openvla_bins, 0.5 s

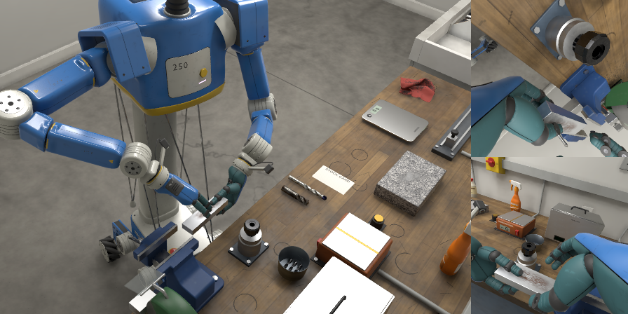R -104 128 1430, 30 45 84, 76 42 -49, 58, tips 15 10 125, 21 83 126, 4 84 126. L -63 140 1492, -64 39 -67, 15 -79 -60, 14, tips 15 -33 124, 22 -62 125, 4 -63 124. Base. Camera 2127, 7 -73 -68

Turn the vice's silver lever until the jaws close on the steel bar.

76 140 132 74 152 116 155 128 128 128 128 128 128 128 128 128 103 154 113 124 126 130 0 128 128 128 128 128 128 128 128 128 128 128 128
